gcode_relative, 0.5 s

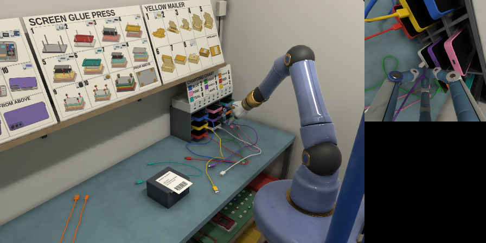R 597 -289 87, 69 2 -73, 38 -86 33, 8, tips 0 -13 146, 7 4 142, -12 6 146. Base. Camera -132 875 759, 59 -67 -45, -75 -66 0

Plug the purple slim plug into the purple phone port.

G91 G1 X0.0 Y0.0 Z0.0 A0.0 B0.0 C0.0 S0.0
M100 (thumb) 0.0 -1.7 1.2
M100 (index) 3.2 2.7 2.7
M100 (middle) -3.4 3.7 3.1
